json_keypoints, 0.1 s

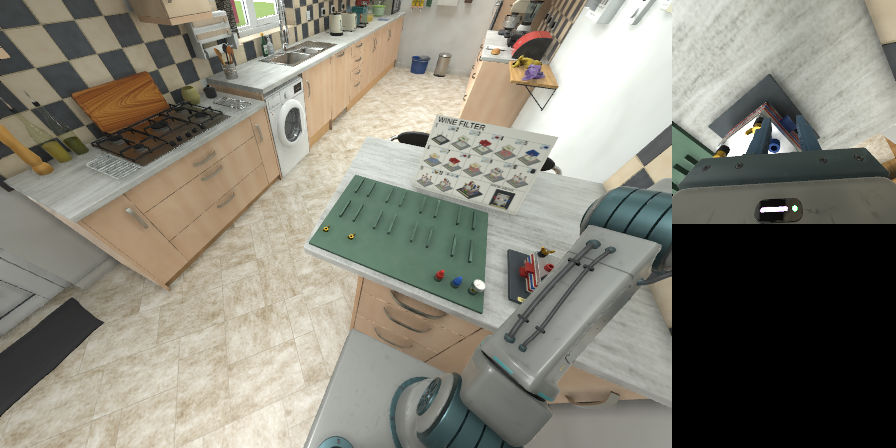R 582 -366 121, 0 0 -100, -56 -83 0, 35. Base. Camera -6 182 670, 59 27 -76, 42 -91 0
{"arm": {"points": [582.5, -366.3, 240.6, 597.6, -343.4, 120.6, 566.9, -389.1, 120.7]}, "base": [0.0, 0.0, 0.000]}

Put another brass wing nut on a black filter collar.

{"arm": {"points": [569.1, -356.5, 240.5, 582.5, -332.7, 120.5, 555.2, -380.2, 120.5]}}
